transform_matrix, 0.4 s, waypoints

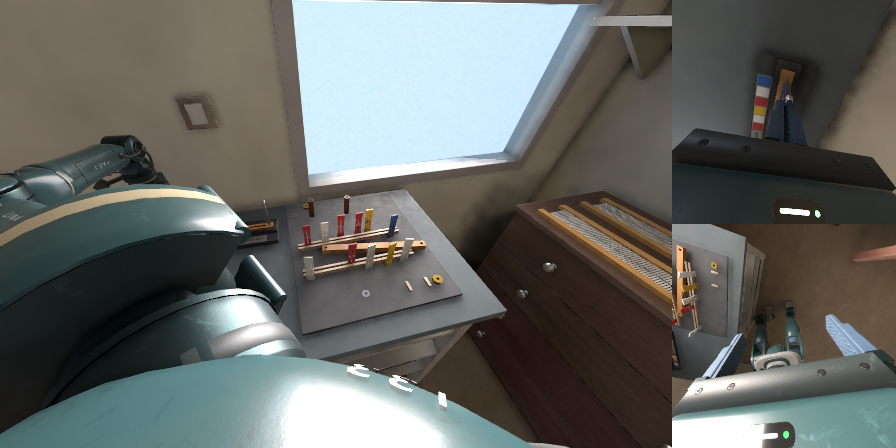R 390 -146 472, 0 0 -100, 0 -100 0, 110. L 65 768 119, -1 1 -100, 52 86 0, 3. Base. Head 47 42. Camera 86 61 548, 51 54 -67, 73 -68 0
right matrix: 1.000 0.000 0.000 0.390 0.000 -1.000 0.001 -0.146 0.000 -0.001 -1.000 0.472; gripper: 0.110
left matrix: -0.856 0.517 -0.011 0.065 0.517 0.856 0.006 0.768 0.013 -0.001 -1.000 0.119; gripper: 0.003
base: 0.000 0.000 0.000
head: 0.821 0.734

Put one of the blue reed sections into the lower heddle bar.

right matrix: 1.000 0.000 0.000 0.390 0.000 -1.000 0.000 -0.145 0.000 0.000 -1.000 0.473
left matrix: -0.856 0.517 -0.011 0.065 0.517 0.856 0.004 0.768 0.011 -0.002 -1.000 0.118; gripper: 0.016
